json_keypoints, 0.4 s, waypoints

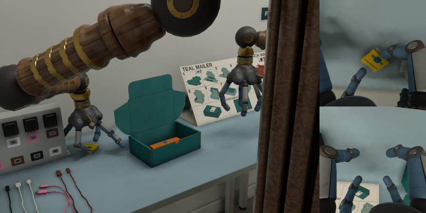R 455 -289 153, 0 0 -100, 63 77 0, 95, tips 0 -57 178, 58 0 178, -1 57 178, -57 0 179. L 726 277 28, 8 -9 -99, -66 74 -12, 55, tips 0 37 167, 146 0 158, 0 -37 168, -144 0 159. Base. Camera -405 577 590, 82 -46 -34, -50 -87 -4
{"right": {"points": [454.9, -288.5, 273.1, 418.7, -333.4, 153.1, 491.7, -244.2, 153.1], "thumb": [0.0, -57.4, 178.4], "index": [57.5, -0.2, 178.2], "middle": [-0.6, 57.4, 178.3], "ring": [-57.5, -0.1, 178.6]}, "left": {"points": [716.8, 287.7, 147.6, 701.6, 304.8, 23.9, 751.1, 249.0, 32.9], "thumb": [0.0, 37.4, 167.0], "index": [145.5, -0.1, 157.6], "middle": [0.2, -37.3, 167.5], "ring": [-144.4, 0.0, 159.1]}, "base": [0.0, 0.0, 0.000]}

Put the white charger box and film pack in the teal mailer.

{"right": {"points": [455.5, -289.0, 272.6, 418.1, -333.6, 152.9, 491.8, -245.1, 152.3], "thumb": [0.0, -57.3, 178.3], "index": [57.7, -0.1, 178.1], "middle": [-1.3, 56.7, 178.1], "ring": [-57.5, 0.7, 178.4]}, "left": {"points": [732.8, 280.3, 167.9, 708.0, 307.5, 47.7, 757.9, 251.4, 48.1], "thumb": [0.0, 37.2, 167.4], "index": [145.7, -0.1, 157.4], "middle": [0.2, -37.5, 167.4], "ring": [-145.2, 0.0, 158.1]}}
